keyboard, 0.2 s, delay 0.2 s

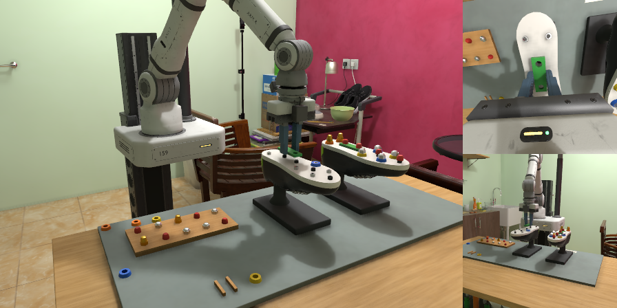R 142 252 846, 0 100 1, 90 0 43, 23. Base. Camera 445, -1 30 95, 100 2 0

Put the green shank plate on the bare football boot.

> x23
